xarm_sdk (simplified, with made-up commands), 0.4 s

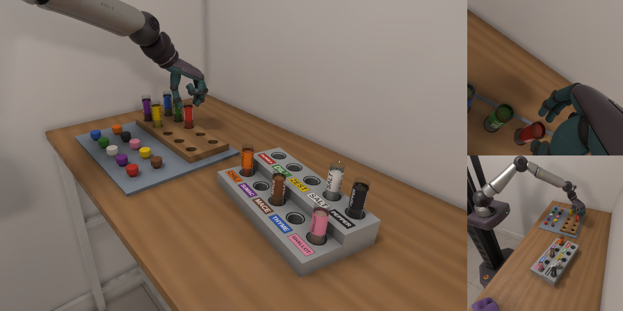R 667 338 107, 0 0 -100, 99 -10 0, 34, tips 15 23 124, 23 72 125, 6 71 125, -10 40 66, -21 39 59. Base. Camera 184 -438 435, 57 67 -48, 77 -64 2
arm.set_servo_cartesian([667.5, 338.4, 106.6, 179.9, 0.2, 84.0])
arm.set_gripper_position(303)
arm.move_thumb(14.7, 22.5, 124.5)
arm.move_index(23.3, 72.3, 125.0)
arm.move_middle(6.4, 71.1, 125.2)
arm.move_ring(-9.9, 39.9, 66.1)
arm.move_little(-21.2, 39.3, 59.3)
base.move(0.0, 0.0, 0.0)

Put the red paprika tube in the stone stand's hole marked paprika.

arm.set_servo_cartesian([667.2, 337.7, 95.0, 179.8, 0.1, 84.0])
arm.set_gripper_position(181)
arm.move_thumb(14.8, 29.9, 124.5)
arm.move_index(23.3, 65.6, 125.0)
arm.move_middle(6.4, 62.7, 125.3)
arm.move_ring(-9.9, 39.9, 66.2)
arm.move_little(-20.9, 39.3, 59.1)
